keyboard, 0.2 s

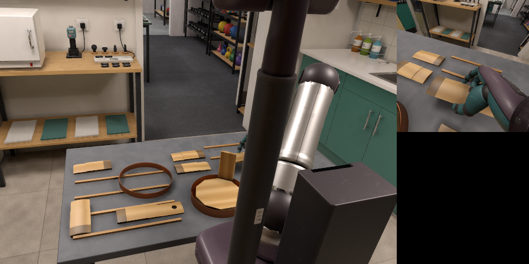R 230 676 1097, -46 87 -21, -34 4 94, 36, tips 15 9 124, 14 78 125, 6 44 67, -9 40 60, -21 39 54. Base. Camera 729, 3 47 88, 100 -7 0

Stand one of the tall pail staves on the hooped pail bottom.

> a33 r25 s7 q3 l8 x14 middle 0 0 -1 little -1 0 -1
